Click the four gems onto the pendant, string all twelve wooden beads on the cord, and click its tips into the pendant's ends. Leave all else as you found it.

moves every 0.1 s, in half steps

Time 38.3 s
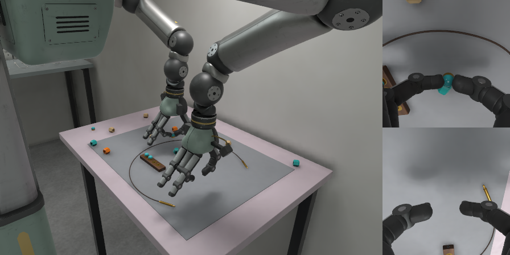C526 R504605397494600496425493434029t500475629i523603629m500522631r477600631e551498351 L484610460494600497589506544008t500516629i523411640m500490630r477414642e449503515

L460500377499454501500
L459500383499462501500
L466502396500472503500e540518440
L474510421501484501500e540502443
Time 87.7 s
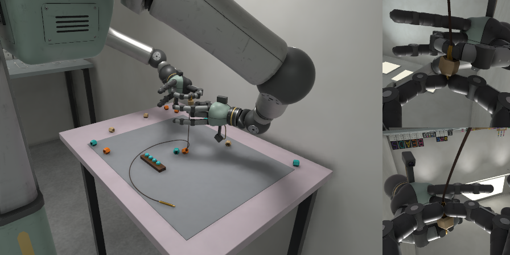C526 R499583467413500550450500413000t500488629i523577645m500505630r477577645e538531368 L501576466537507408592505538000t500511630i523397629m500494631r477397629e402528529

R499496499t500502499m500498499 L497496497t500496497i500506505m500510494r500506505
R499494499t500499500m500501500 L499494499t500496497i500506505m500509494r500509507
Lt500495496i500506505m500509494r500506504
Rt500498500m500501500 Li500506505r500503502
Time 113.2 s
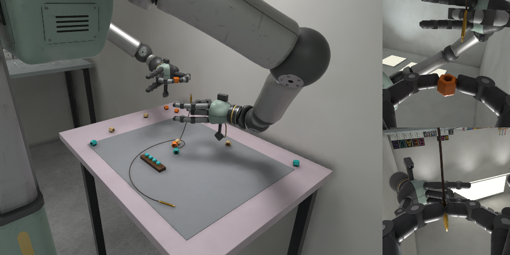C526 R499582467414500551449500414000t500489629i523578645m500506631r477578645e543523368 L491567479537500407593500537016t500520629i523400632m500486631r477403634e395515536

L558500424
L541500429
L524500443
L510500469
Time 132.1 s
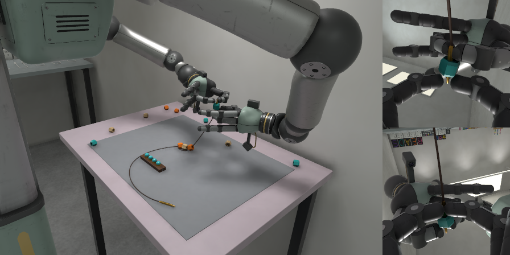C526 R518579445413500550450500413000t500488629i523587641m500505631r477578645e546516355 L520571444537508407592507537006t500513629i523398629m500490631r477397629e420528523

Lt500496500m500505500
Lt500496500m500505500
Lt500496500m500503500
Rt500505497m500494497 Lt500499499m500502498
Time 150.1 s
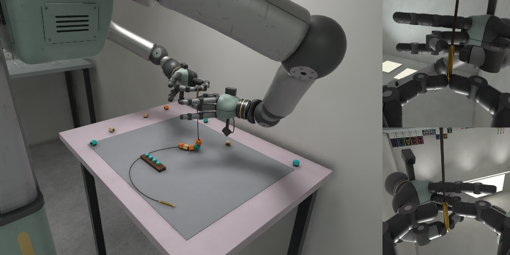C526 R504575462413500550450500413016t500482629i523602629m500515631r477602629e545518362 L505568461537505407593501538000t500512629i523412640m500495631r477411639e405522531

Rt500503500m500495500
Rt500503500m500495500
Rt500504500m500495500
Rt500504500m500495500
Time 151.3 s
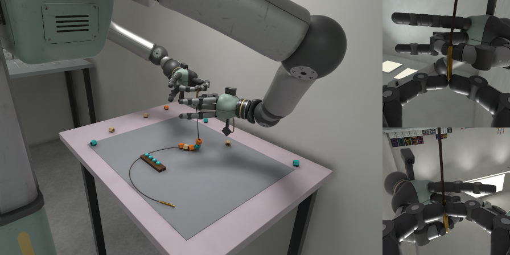C526 R504575462413500550450500413000t500489629i523598633m500506631r477598633e545518362 L505568461537504407593501538000t500512629i523412640m500495631r477411639e405523531

Rt500505496i500494505m500490494r500493506 L497496497t500499499m500501499
R499494499i500493505r500494505 L497494497t500501500m500499500
Ri500493505r500493504
Ri500493504r500495503 Lt500502500
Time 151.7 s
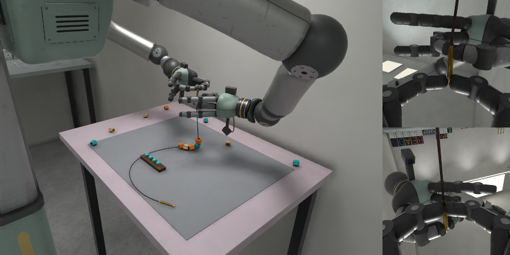C526 R504574462413500550450500413000t500488629i523590639m500506631r477588640e546518362 L505567461537504407593501538001t500513629i523412640m500494631r477411639e405522531

R497498500i500493504 L497498500t500502500m500498500
Ri500493504 Lt500503500m500497500
Ri500493504 Lt500506500i500497498m500492500r500497498
Lt500508500i500491494m500489500r500492495
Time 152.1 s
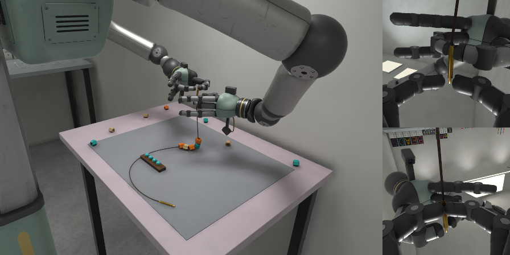C526 R504574462413500550450500413000t500488629i523582644m500505631r477584643e546518362 L505567461537504407593501538010t500517629i523410639m500489631r477410638e405522531

L495498507t500511501i500490493m500487500r500489493
L489498518t500510500i500491493m500488500r500491494
L482498537i500494495r500494495
L476498554t500503500i500496496
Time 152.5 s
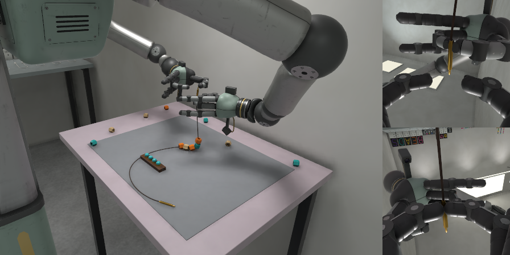C526 R504574462413500550450500413000t500488629i523580644m500505631r477584643e546518362 L503567467538505407593501538033t500527629i523400631m500476631r477400631e403521532

R494498503 L466506579504498510500t500501500i500497498r500498498
R491498505 L458518603509498522500t500499500r500497497
R487498509 L454530617516496542500
R484498515 L458536615522490561500r500496496
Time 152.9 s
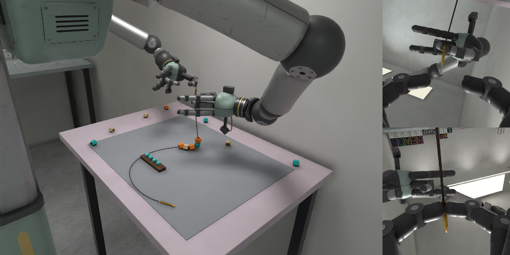C526 R502574464413500550450500413000t500488629i523580644m500505631r477584643e545518363 L494573490538521410589519541033t500526629i523397629m500475631r477400632e398512536

R484498515 L461538613530482575500r500497497
R484498512 L460540611535476581500
R487498509 L462538604538466581500
R490498507 L462538599540460577500r500497498
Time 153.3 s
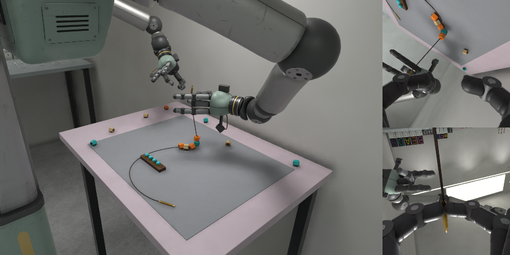C526 R499574467413500550450500413000t500488629i523580644m500505631r477584643e545520365 L486582514531562428555550567033t500526629i523398629m500475631r477401632e399498540

L462538599543452572500
R497498500 L464540600546446569500r500497497e528464502
L463542603548442562500
L465544604548442551500r500499499
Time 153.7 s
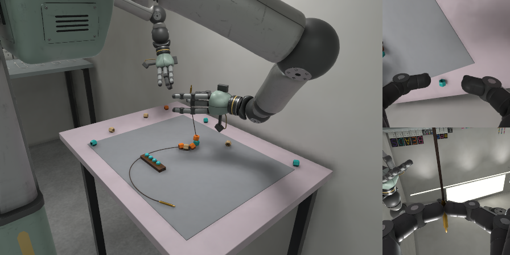C526 R499574467413500550450500413000t500488629i523580644m500505631r477584643e545520366 L478592538515592464499537593033t500526629i523398629m500475631r477398629e402491541

L466552597545446541500
L469558585540454529500
L480562553527470518500
L490564522516482509500
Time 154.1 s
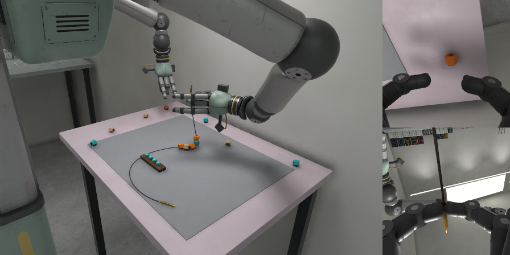C526 R499574467413500550450500413000t500488629i523580644m500505631r477584643e545520366 L472605554504599489466511593033t500526629i523398629m500475631r477397629e408494539

L498542504508492503500
hold
hold
hold
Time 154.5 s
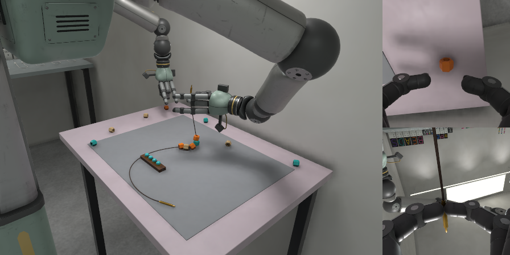C526 R499574467413500550450500413000t500488629i523580644m500505631r477584643e545520366 L472609554503600492464509593033t500526629i523398629m500475631r477397629e409497538

hold
R499498499
L500500497
hold
L499498496
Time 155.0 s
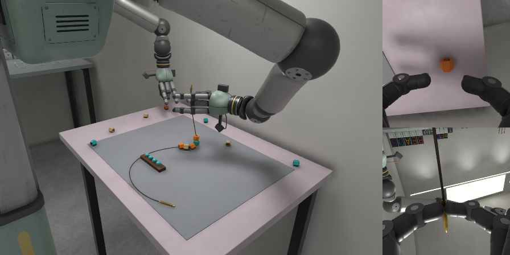C526 R499574467413500550450500413000t500488629i523580644m500505631r477584643e545520366 L472609554503600492464509593033t500526629i523398629m500475631r477397629e410497538

hold
hold
L504538496500490500500t500497500m500503500
L510574493500482500500t500495500m500505500
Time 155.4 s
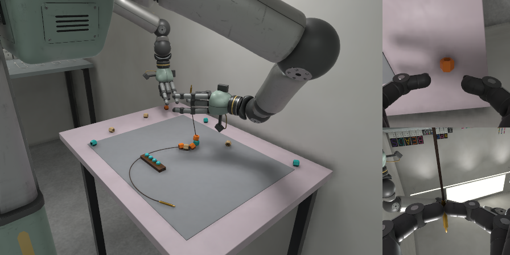C526 R499574467413500550450500413000t500488629i523580644m500505631r477584643e545520366 L473612554503600492461509592032t500526629i523398629m500476631r477397629e411499538

L507568493500488500500m500505500
L503536497m500505500
L497514497t500497500m500505500
L497502497501500499500m500505500
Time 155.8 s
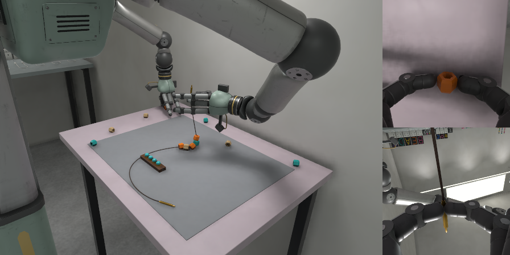C526 R499574467413500550450500413000t500488629i523580644m500505631r477584643e545520366 L474622553504600492456509590021t500521628i523398629m500482631r477397629e414506535

Lt500497501m500503500
L497500497t500501500m500501499
Lt500500499i500501501m500504497r500503502
Lt500498498i500505504m500508496r500506505
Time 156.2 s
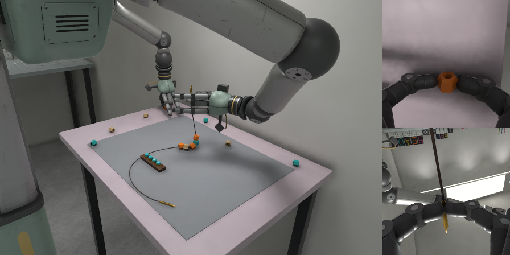C526 R499574467413500550450500413000t500488629i523580644m500505631r477584643e545520366 L474622553504600492456509590019t500520628i523398630m500484630r477398630e414506535

Lt500497498i500508507r500506505
L497496497t500495499m500508497r500506505
L497482497i500506505r500506505e505486503
L500462494i500506505r500507505
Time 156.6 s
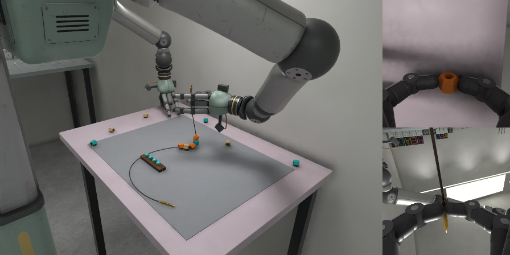C526 R499574467413500550450500413000t500488629i523580644m500505631r477584643e545520365 L474621553504600492457509590017t500520628i523405636m500485630r477406636e414505536

L507428475495506497500r500507504
L511402450485518492500t500495498r500507504
L518404424474534483500i500503502r500507504
Rt500505497i500499500m500490493 L525420405465548473500i500503502r500507504
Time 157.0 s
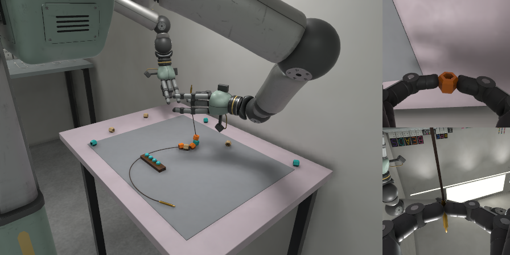C526 R499574467413500550450500413000t500488629i523580644m500505631r477584643e545520365 L477603543509598481470520593017t500520628i523410640m500485630r477414641e407495539

L530428398457558461500r500507504
L529434401453562451500
Ri500499500 L526438404454560442500
L525438405455556435500e487514501
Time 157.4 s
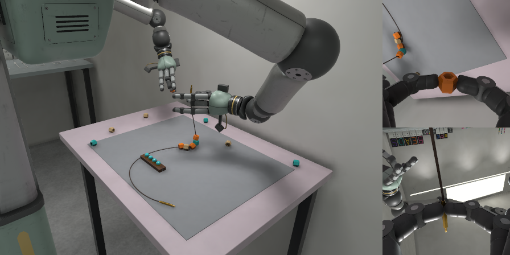C526 R499574467413500550450500413000t500488629i523579645m500505631r477584643e545520366 L483589521524580445524550583017t500520628i523413641m500485630r477421645e400495540

L525440408457550428500e490522498
L525442408460544423500
L525440405465536419500
L528438400465528416500
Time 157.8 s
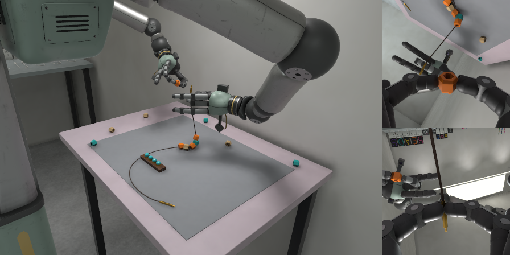C526 R499574467413500550450500413000t500488629i523578645m500505631r477584643e545520366 L489575501534543416575541552017t500520628i523413641m500485630r477421645e397501540

L528438394467520419500
L530440393473512428500
L531452394479506446500
L534468400486502467500
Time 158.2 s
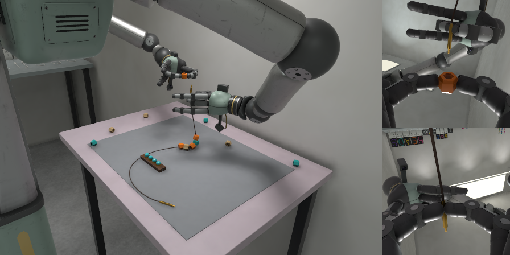C526 R499574467413500550450500413000t500488629i523578645m500505631r477584643e545520366 L496562478537506407593506537017t500520628i523413641m500485630r477421645e396514536

L530482414492500483500
L525494435
L512500462
hold
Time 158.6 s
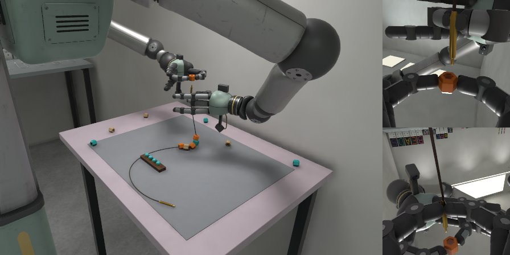C526 R499574467413500550450500413000t500488629i523578645m500505631r477584643e545520366 L502560463537500407593500537017t500520628i523413641m500485630r477421645e400520533

hold
hold
hold
hold
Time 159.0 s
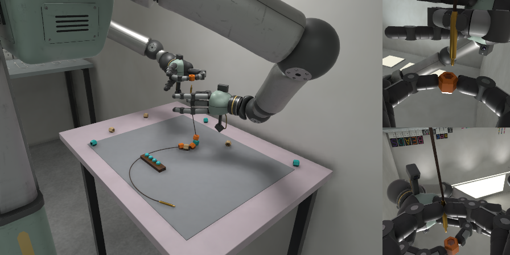C526 R499574467413500550450500413000t500488629i523578645m500505631r477584643e545520366 L502560464537500407593500537017t500520628i523413641m500485630r477421645e400520533

L501500504507500510500
L502502509509500519500
L500508506506500513500
L497518500
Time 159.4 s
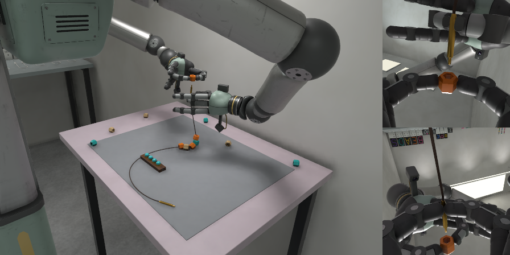C526 R499574467413500550450500413000t500488629i523578645m500505631r477584643e545520366 L502561465537507407593506537017t500520628i523413641m500485630r477421645e400518534

L496524498501500501500
L494528500
L497524500
L497516500
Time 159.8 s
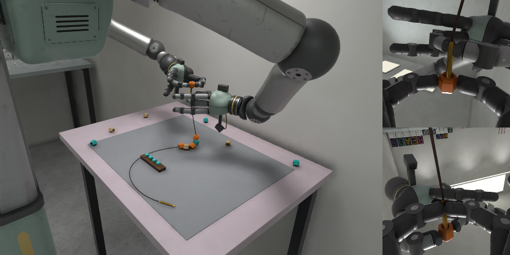C526 R499574467413500550450500413000t500488629i523578645m500505631r477584643e545520366 L502567465537508407593507537017t500520628i523413641m500485630r477421645e402519533

L496508498
hold
hold
hold
L499500499t500497499m500504499
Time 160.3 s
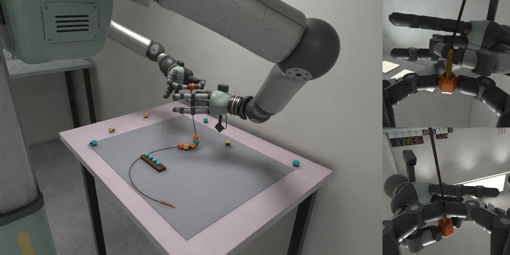C526 R499574467413500550450500413000t500488629i523578645m500505631r477584643e545520366 L501568465537508407593507537017t500520628i523413641m500485630r477421645e402520533

L499502499t500501500m500501500
Lm500499500
Lt500501500
Lt500501500m500499499
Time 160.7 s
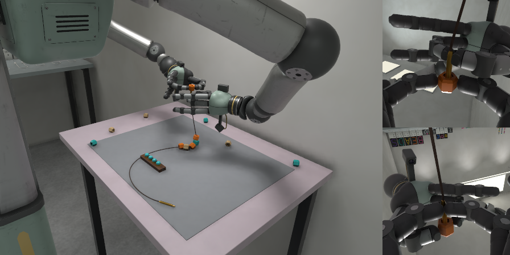C526 R499574467413500550450500413000t500488629i523578645m500505631r477584643e545520366 L501568465537508407593507537020t500521629i523413641m500483631r477421645e402520533

Lt500502500m500499499
Lt500503500m500498500
Lt500502500m500498500
Lt500501500i500495497m500498500r500492496
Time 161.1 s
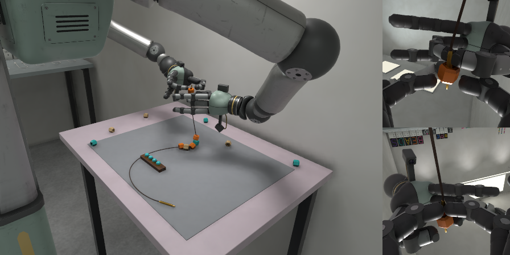C526 R499574467413500550450500413000t500488629i523578645m500505631r477584643e545520366 L501568465537508407593507537024t500523628i523413641m500482630r477421645e402520533

Lt500499500i500492494m500498500r500486492
Lt500497500i500485488m500502500r500478485
L497494503t500494500m500505500
L495492507
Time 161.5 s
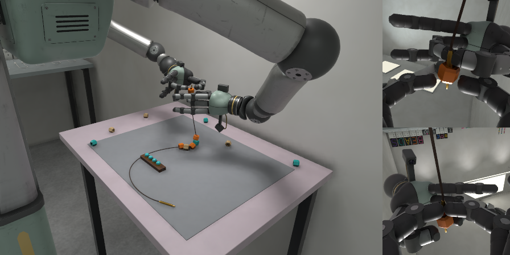C526 R499574467413500550450500413000t500488629i523578645m500505631r477584643e545520366 L501568465537508407593507537021t500521628i523400632m500483630r477401632e402520533

L495492507m500505500
Lt500497500i500499499m500505500
Lt500497500m500505500
Lt500497500m500505500
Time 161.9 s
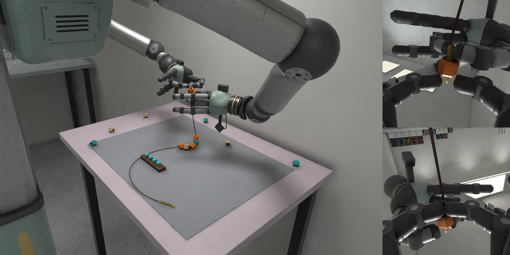C526 R499574467413500550450500413000t500488629i523578645m500505631r477584643e545520366 L501567467537508407593507537011t500517629i523397629m500489630r477398629e401519533

Lt500496500m500505500
Lt500496500m500505500
Lt500496500m500505500
Lt500496500m500503500
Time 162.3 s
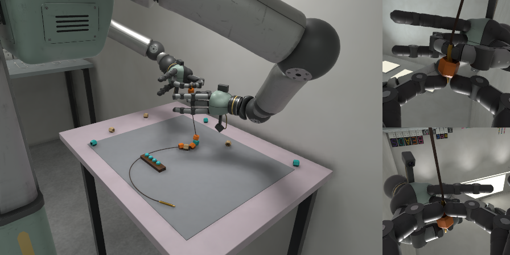C526 R499574467413500550450500413000t500488630i523578645m500505630r477584643e545520366 L501567467537508407593507537001t500513629i523397629m500494631r477398629e401519533

Lt500495500m500499500
Lt500495500m500499500
Rt500504498m500493496r500504498 Lt500500499m500503498
R499496499t500501500m500497499r500501499 L497496497t500499498i500503503m500507496r500502501
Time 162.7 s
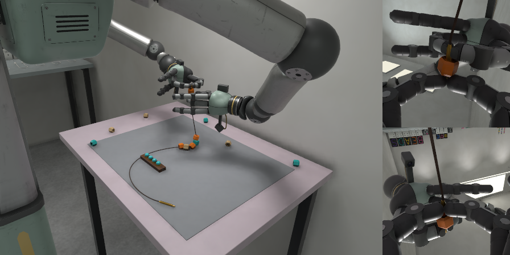C526 R499574467413500550450500413000t500488630i523578645m500505630r477584643e545520366 L501567467537508407593507537000t500510629i523397629m500493631r477398629e401519533

R499494499t500499500m500501500r500499500 Lt500497497i500506505m500510494r500505504
R499494499 L499496499t500498498i500506505m500507496r500506505
Rt500499500m500502500r500500501 Lt500499499i500506505m500504498r500506505
Rt500498500m500502500r500502499 Li500506505r500506505
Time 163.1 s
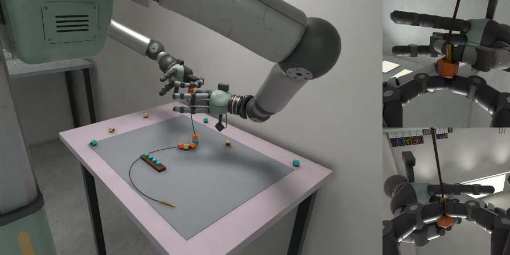C526 R499574467413500550450500413001t500487630i523578645m500506630r477583643e545519365 L501567466537508407593507537000t500511629i523403634m500496630r477404634e401519533

Rt500496500i500505498m500505500r500504498 Li500506504r500506504
Rt500492499i500511494m500509500r500508495 Li500502501r500503502
Rt500488500i500516491m500511500r500512492
Rt500491499i500516490m500510500r500512491 Lt500498499i500502501r500502501
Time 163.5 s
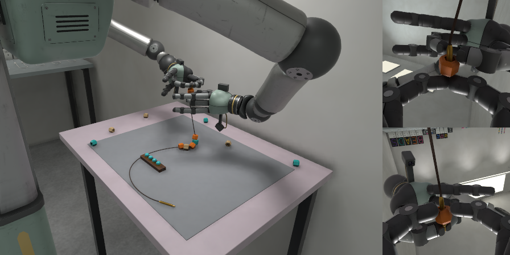C526 R499574467413500550450500413016t500480629i523588640m500514630r477591638e545519365 L501567467537508407593507537000t500511629i523408637m500496630r477409638e401519533

Rt500496499i500513491 Li500504503
Rt500500499i500508494r500506494
Ri500505496r500504496
hold
